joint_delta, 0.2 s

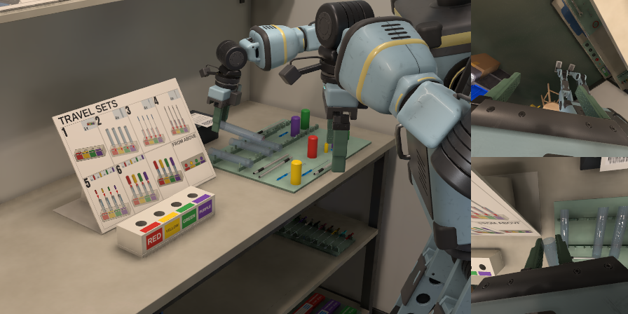R joints 83 57 -81 83 78 -73 50, 537 -412 137, 17 2 -99, -40 -91 -9, 24. L joints 117 76 -76 134 -66 108 -117, 280 324 381, 0 0 -100, 0 -100 0, 110. Torso joints 502. Base. Camera 385 1348 807, 5 -92 -40, -100 -6 1

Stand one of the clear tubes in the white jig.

R515485490582454526552496 L499500499500499499499500
